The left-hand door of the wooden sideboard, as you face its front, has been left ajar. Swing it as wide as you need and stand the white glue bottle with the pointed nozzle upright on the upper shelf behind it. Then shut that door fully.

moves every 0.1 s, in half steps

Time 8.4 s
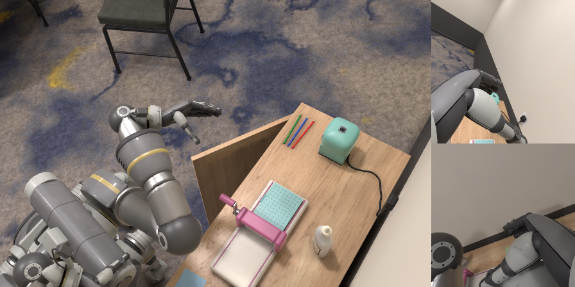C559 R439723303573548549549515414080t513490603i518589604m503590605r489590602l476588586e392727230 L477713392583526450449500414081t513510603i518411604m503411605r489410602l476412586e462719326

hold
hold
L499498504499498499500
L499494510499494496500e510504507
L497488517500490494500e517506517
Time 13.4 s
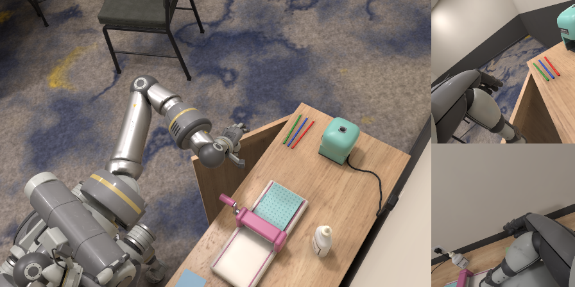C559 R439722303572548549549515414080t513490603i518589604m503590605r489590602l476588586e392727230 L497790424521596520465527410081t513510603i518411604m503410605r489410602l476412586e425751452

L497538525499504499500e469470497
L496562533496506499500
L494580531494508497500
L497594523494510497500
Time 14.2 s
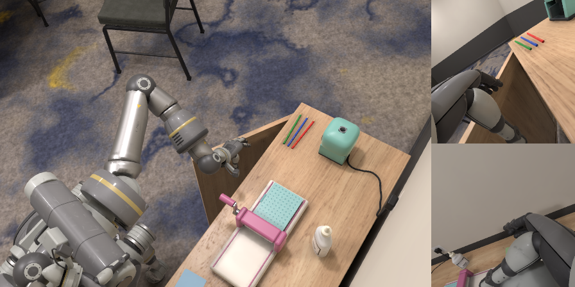C559 R439722303572548549549515414080t513490603i518589604m503590605r489590602l476588586e392727230 L497825429527596509454521414081t513510603i518411604m503410605r489410602l476412586e423751452

L493574499494512497500
L489546514
L484520530499502499500
L476506544
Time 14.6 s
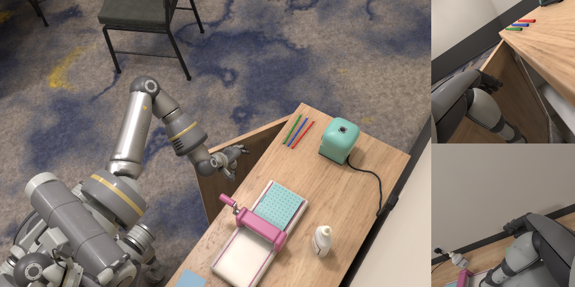C559 R439723303572548549549515414080t513490603i518589604m503590605r489590602l476588586e392727230 L495836431529596505450520416081t513510603i518411604m503410605r489410602l476412586e423751452

L473502552501500501500
L470500566504498501500
L470500572l498499499
L474500574503498500500
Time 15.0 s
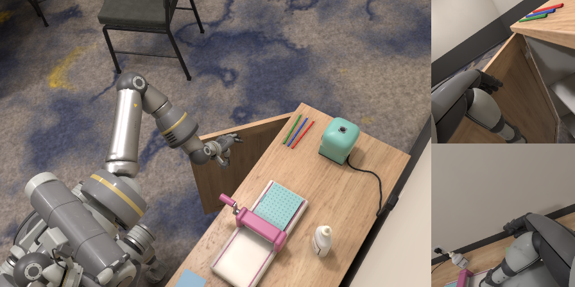C559 R439723303572548549549515414080t513490603i518589604m503590605r489590602l476588586e392727230 L489836445528596507450521416081t513510603i518411604m503410605r490410602l477413586e414746452

L480500568504498501500
L487500561
L490500552l500498499
L493500544503500500500
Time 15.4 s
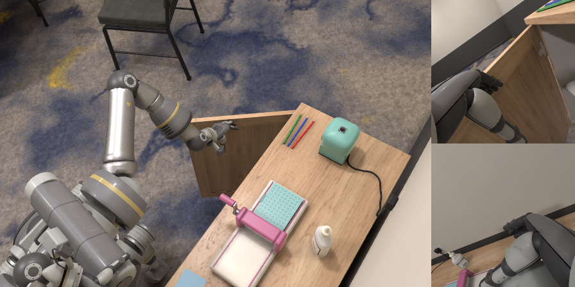C559 R439723303572548549549515414080t513490603i518589604m503590605r489590602l476588586e392727230 L485836458528596509451522416081t513510603i518411604m503410605r490410602l477414587e409743451

L497500537
L500502528
L499502521501498501500
L500500511
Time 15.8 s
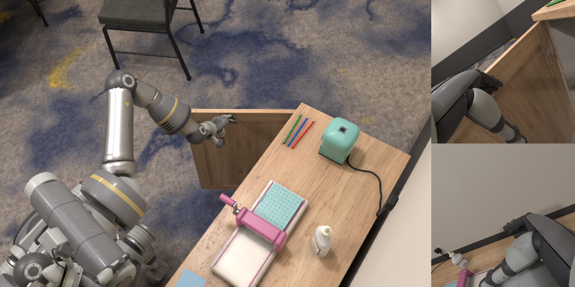C559 R439722303572548549549515414080t513490603i518589604m503590605r489590602l476588586e392727230 L485837465527596511451523416081t513510603i518411604m503410605r490410602l477412586e408743451

L500500503500500500500
hold
hold
L503490483497502500500
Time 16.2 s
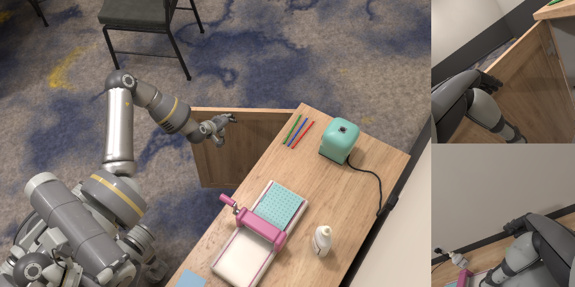C559 R439722303573548549549515414080t513490603i518589604m503590605r489590602l476588586e392727230 L485837466527596511451523416081t513510603i518411604m503410605r490410602l477412586e408743451

L507478467496506499500
L517464452493512499500
L528452441490516499500
L540446435490520499500
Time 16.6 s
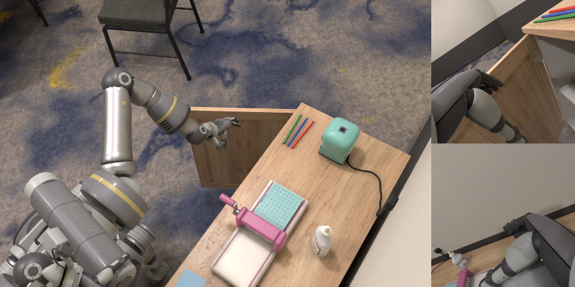C559 R439722303573548549549515414080t513490603i518589604m503590605r489590602l476588586e392727230 L488829455529596503445519419081t513510603i518411604m503410605r490410602l477412586e407738449

L545442432489524497500
L550442431489526497500
L551442429489526497500
L552446431486526497500
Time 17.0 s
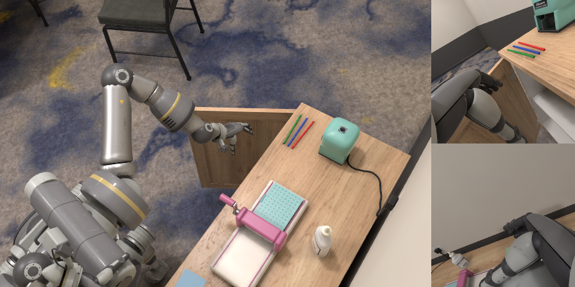C559 R439722303573548549549515414080t513490603i518589604m503590605r489590602l476588586e392727230 L499817440529595490431514429081t513510603i518411604m503410605r490410602l477412586e410730446

L552448431486528497500
L554450429487528496500
L554452427487528496500
L554456424486530497500
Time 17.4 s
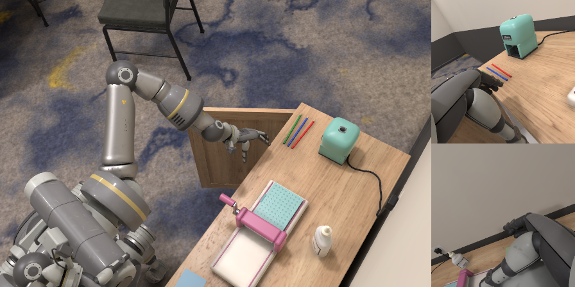C559 R439722303573548549549515414080t513490603i518589604m503590605r489590602l476588586e392727230 L510806423528593475418509444081t513510603i518411604m503410605r490410602l477412586e417723442

L555460422484530496500
L555464422486530494500
L555468419487530496500
L555472417486528497500
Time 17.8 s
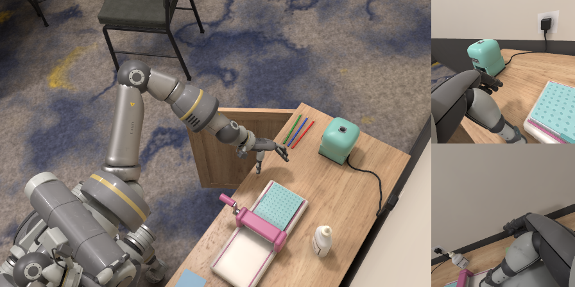C559 R439722303573548549549515414080t513490603i518589604m503590605r489590602l476588586e392727230 L522797405522589459407507464081t513510603i518411604m503410605r490410602l477412586e428717436

L558478417487526496500
L558484417487526496500
L558486417489524497500
L558490417490520496500
